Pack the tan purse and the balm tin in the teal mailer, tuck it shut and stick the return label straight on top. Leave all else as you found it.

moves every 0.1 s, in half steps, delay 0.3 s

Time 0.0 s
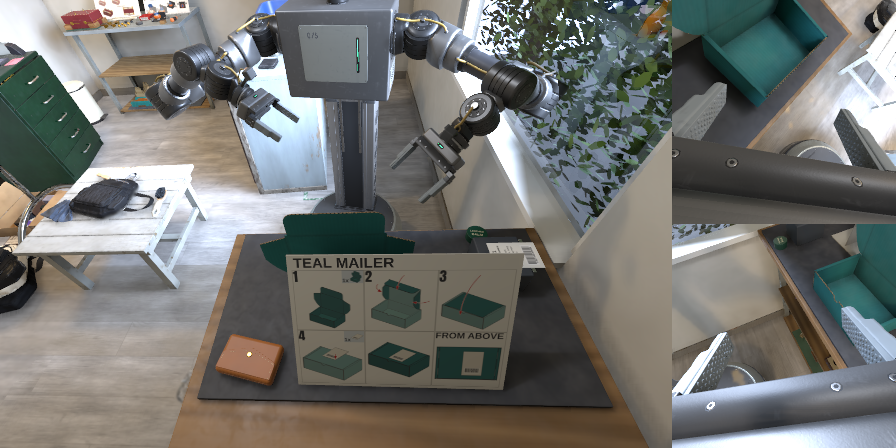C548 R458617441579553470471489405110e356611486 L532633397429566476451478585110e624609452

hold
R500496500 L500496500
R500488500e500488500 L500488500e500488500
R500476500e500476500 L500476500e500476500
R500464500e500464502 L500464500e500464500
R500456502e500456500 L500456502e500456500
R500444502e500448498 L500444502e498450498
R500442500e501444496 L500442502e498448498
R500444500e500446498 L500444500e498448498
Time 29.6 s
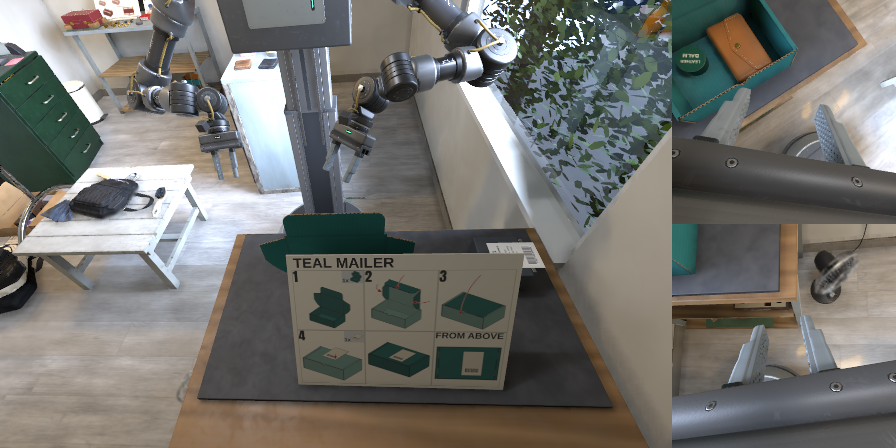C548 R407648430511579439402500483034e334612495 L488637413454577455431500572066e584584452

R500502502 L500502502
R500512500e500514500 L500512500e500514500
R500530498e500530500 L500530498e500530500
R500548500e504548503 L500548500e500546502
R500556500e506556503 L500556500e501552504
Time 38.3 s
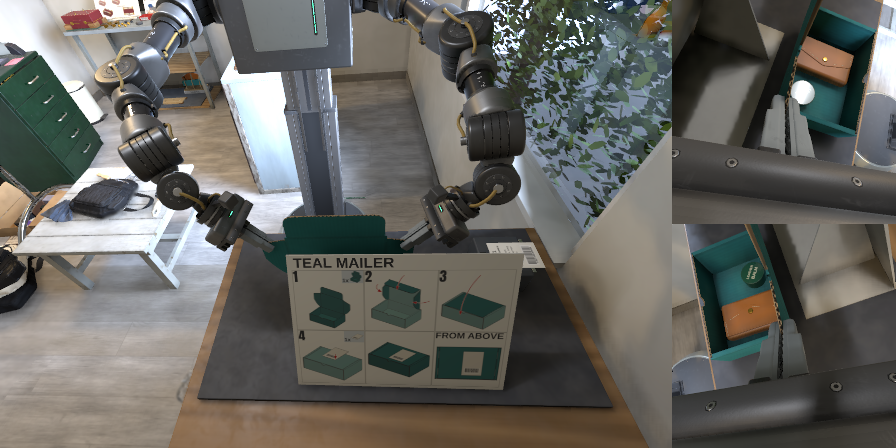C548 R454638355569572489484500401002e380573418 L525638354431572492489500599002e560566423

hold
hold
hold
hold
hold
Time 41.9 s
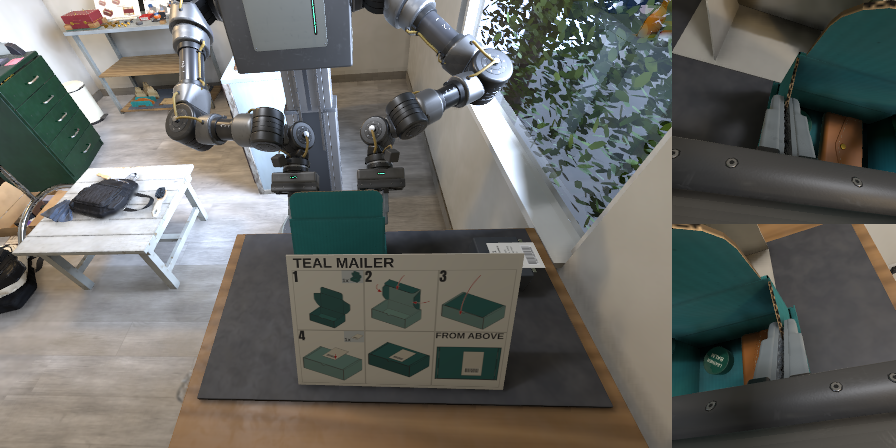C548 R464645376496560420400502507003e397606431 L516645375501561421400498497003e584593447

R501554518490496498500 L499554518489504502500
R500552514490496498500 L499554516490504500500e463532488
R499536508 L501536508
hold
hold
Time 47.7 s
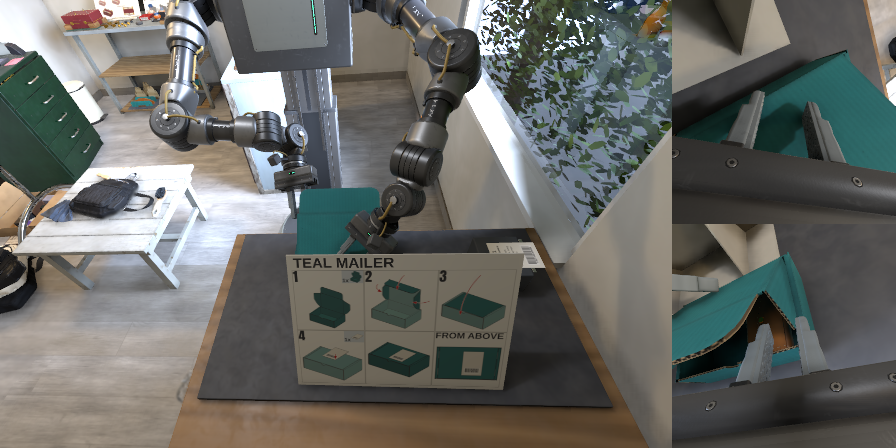C548 R464654393513560421404526505024e386604430 L493661358440578482431461561040e556574422

R493496507522492463500
R493492505522492465500
R495490507522492465500
R495488507522492465500
R495490507522492465500
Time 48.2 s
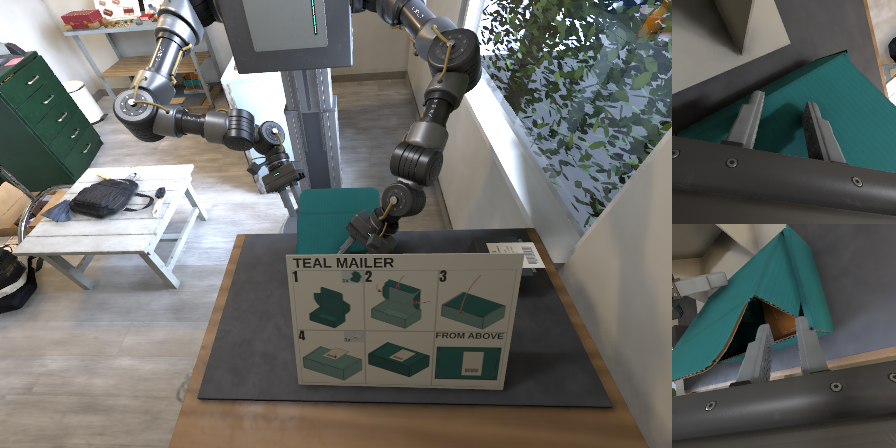C548 R462653394536566434416553507024e370593427 L493661358440578482431461561040e556574422

R495490505522492465500
R495490505522492465500
R497488508522492465500
R499488508522492465500
R499488508522494465500
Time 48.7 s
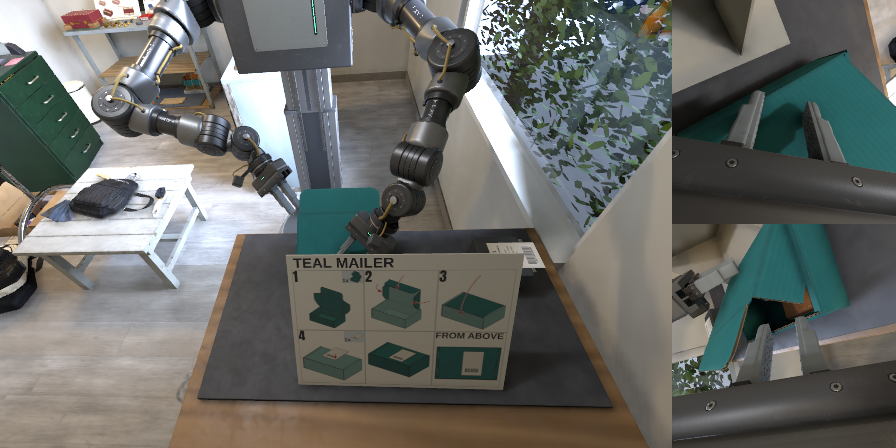C548 R461651396559563450434574514024e355592433 L493661358440578482431461561040e556574422

R497488506522494465500
R497486506522492463500
R497486506522492463500
R497484506522492465500
R499482504520494465500
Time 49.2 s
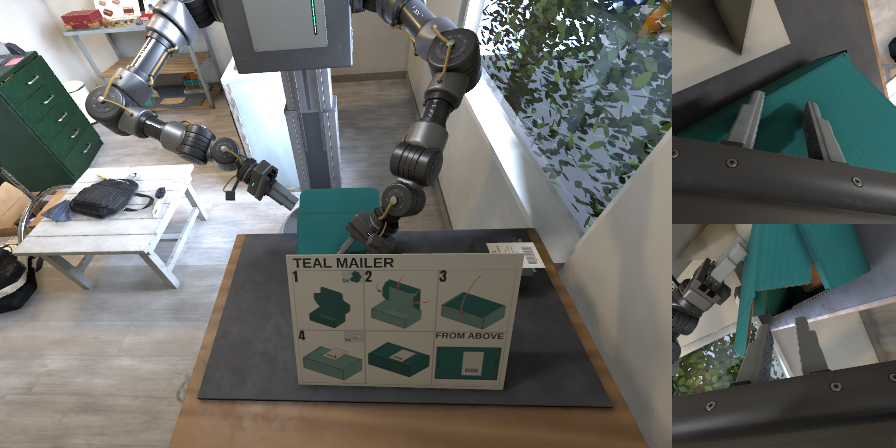C548 R460648398579550464457586526024e347595439 L493661358440578482431461561040e556574422

R502480502520494465500
R502480500522492465500
R502476498522492465500e507518507
R502480500520492467500
R502482500517494470500
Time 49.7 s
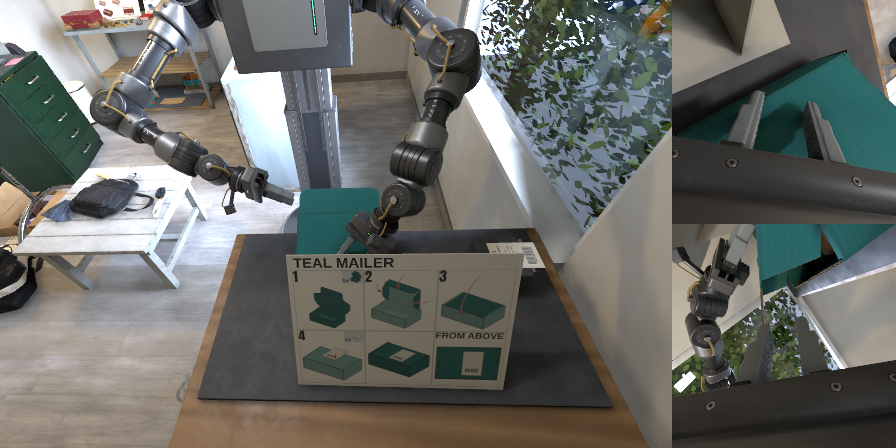C548 R460644399593529477482590541024e344601444 L493661358440578482431461561040e556574422

R500488500511496482500
hold
hold
hold
R521502495 L501510508502500498500
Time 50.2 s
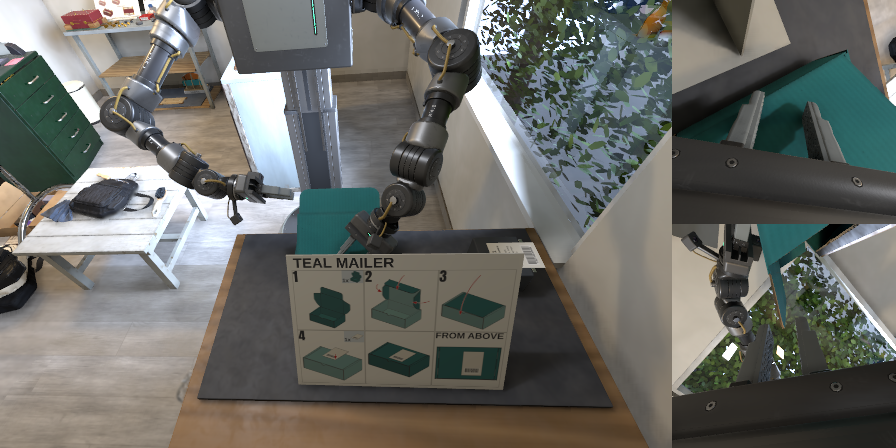C548 R460639399599508486501584554024e346605447 L493661358440578482431461561040e556574422

R542504492 L500510510
R554504492
R550504492500502502500 L503512509
R531504495 L503512509502500498500
hold
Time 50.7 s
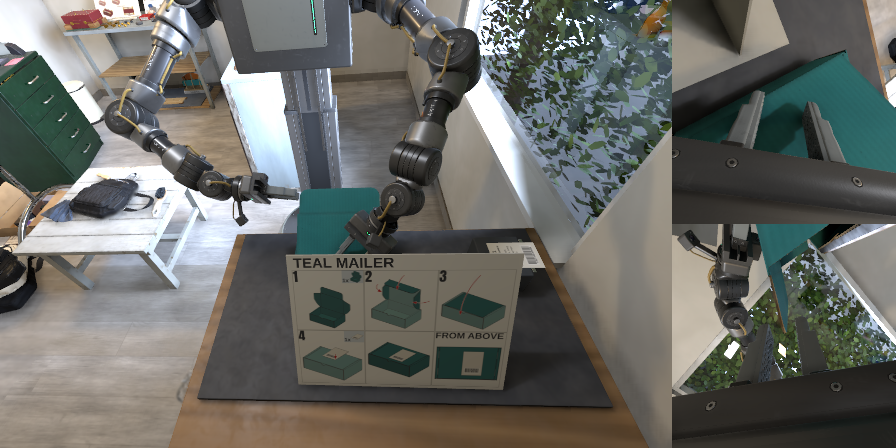C548 R465639398599507486502584554024e349607445 L493661359440578482431461561040e556574422

R500500500
R500498502500500500494
hold
R500500500500500500494
R500500498500500500494
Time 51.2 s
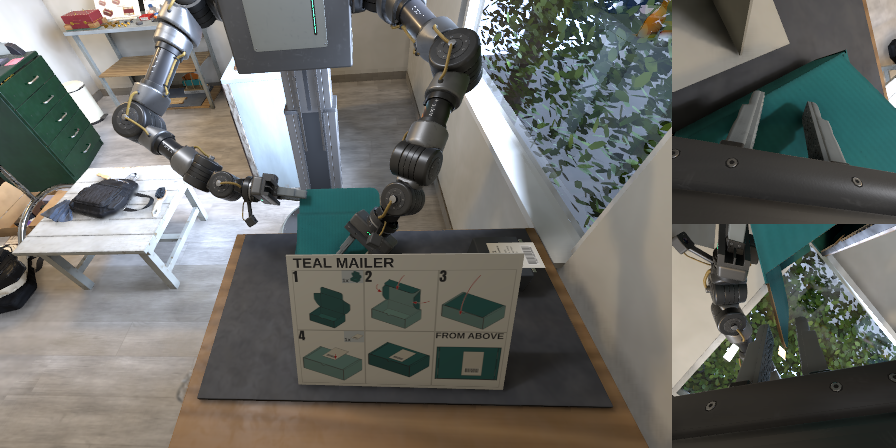C548 R470640397599508485501584554024e354608443 L493661359440578482431461561040e556574423

hold
R500500500500500500496
hold
R502500500500500500497
hold
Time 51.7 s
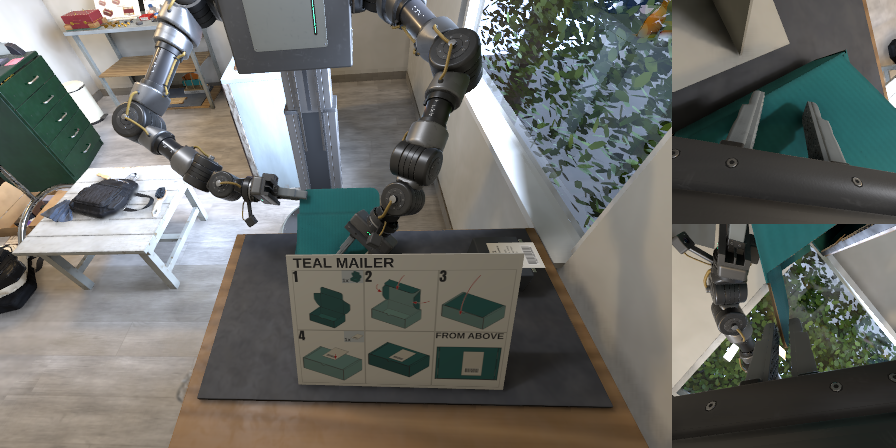C548 R470640397599508485501584554007e354608443 L493661359440578482431461561040e556574423

hold
hold
R500500500500500500497
hold
hold
R502504502488500500504
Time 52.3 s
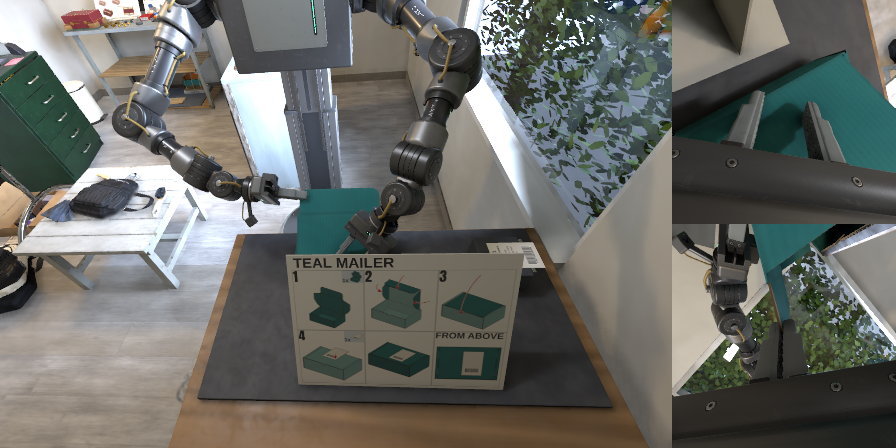C548 R470640397599508485501584554002e354608443 L493661359440578482431461561040e556574423

R501510504474500500500
R501514506464500500500
R501516506459498502500
R501516504459498502500
R502516502457500501500
R502516500457500501500
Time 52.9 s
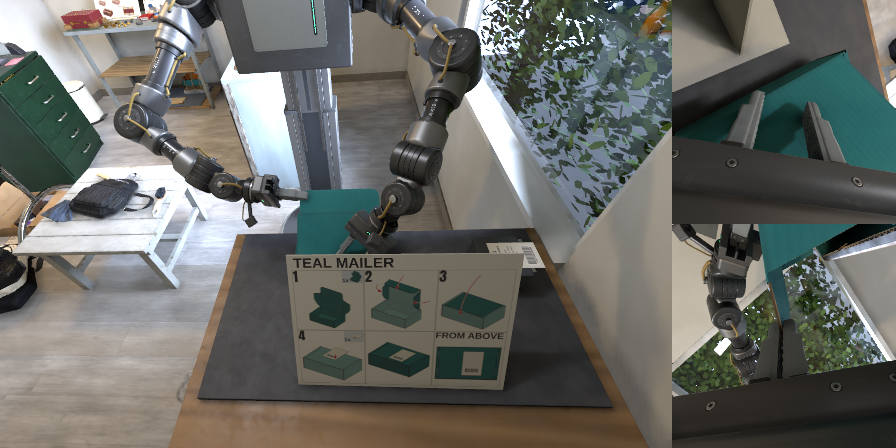C548 R470641398599506484501591541002e354609444 L493661359440578482431462561040e556574423

R500516500457500503500
R500516498457500503500
R501516496457500501500
R501516496457500501500
R501516494457500503500
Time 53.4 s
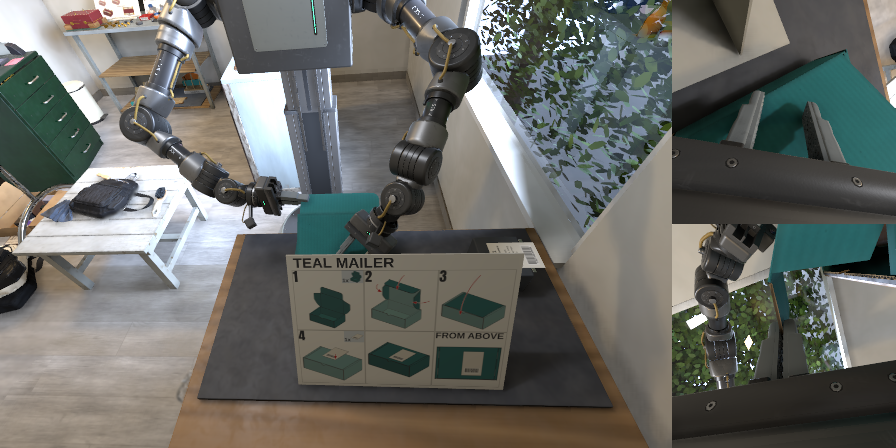C548 R470645399599501483500600508002e356612445 L493661359441578482431462561040e556574423

R501516494457500503500e520500491
R501516492457500503500
R502516490457500501500
R502516490459500502500
R502514488459500504500
